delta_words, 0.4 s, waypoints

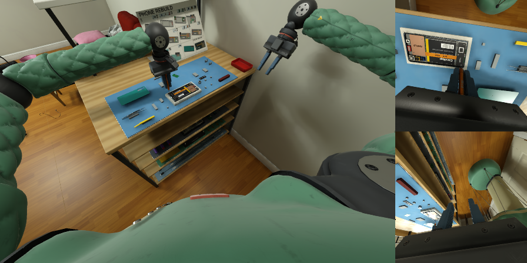R 306 350 573, -40 86 -31, 62 0 -79, 34. L -151 423 561, 0 100 0, -84 0 -54, 12. Base. Camera 507, 0 83 55, 100 0 0

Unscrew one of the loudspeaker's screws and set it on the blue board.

R right 0 L down 2 ccw 51 close 12 B500500500
